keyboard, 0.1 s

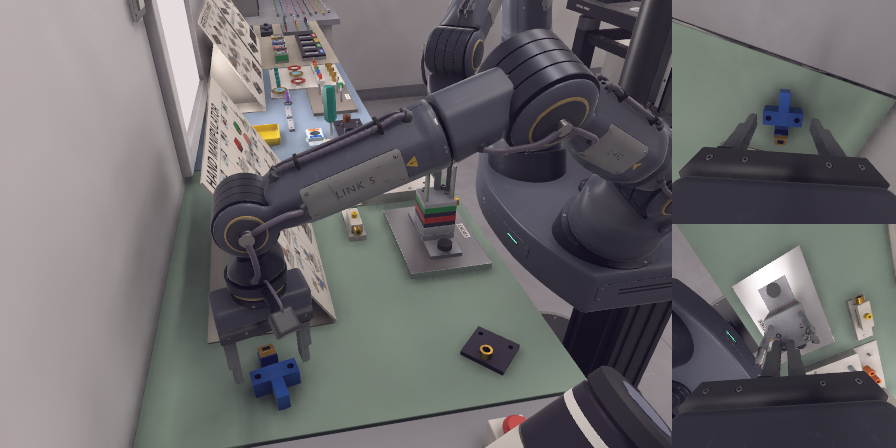R 170 431 754, 1 100 0, -97 1 23, 9. L -104 494 423, 0 100 0, -93 0 -36, 76. Base. Camera 1323, -2 56 83, 100 4 0

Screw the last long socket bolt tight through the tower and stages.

R> z15
